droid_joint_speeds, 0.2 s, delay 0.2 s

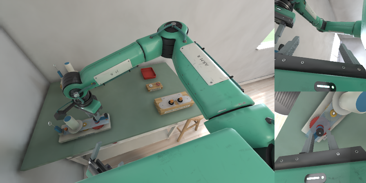R joints 101 3 -102 105 -82 75 139, 424 106 93, 0 1 -100, 64 77 0, 34. L joints -47 4 -18 127 145 -61 -136, 239 56 97, 48 -52 70, -80 -59 11, 110. Torso joints 577. Base. Head -17 48. Camera 128 -22 546, 64 -20 -74, -29 -96 0

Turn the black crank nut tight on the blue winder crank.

[0.24, 0.18, 0.27, -0.11, 0.34, 0.29, -0.26, 0.28, 0.00, 0.00, 0.00, 0.00, 0.00, 0.00, 0.00, 0.00, 0.000, 0.000, 0.000, 0.00, 0.00, 0.00]
